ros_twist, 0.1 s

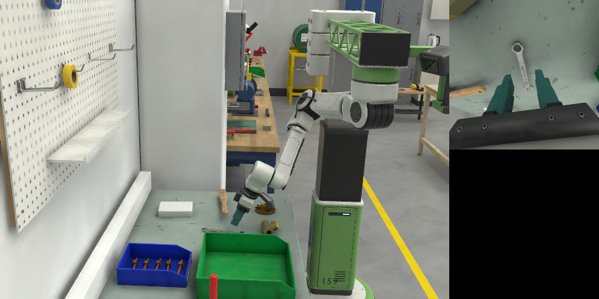R 135 -421 917, -15 -39 -91, 98 -14 -10, 38. Camera 1922 -399 1762, -95 -4 -30, -5 100 2

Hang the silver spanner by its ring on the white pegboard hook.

twist: {linear: {x: -0.041, y: -0.083, z: -0.099}, angular: {x: 0.00, y: -0.01, z: -0.04}}
gripper: {position: 0.026}
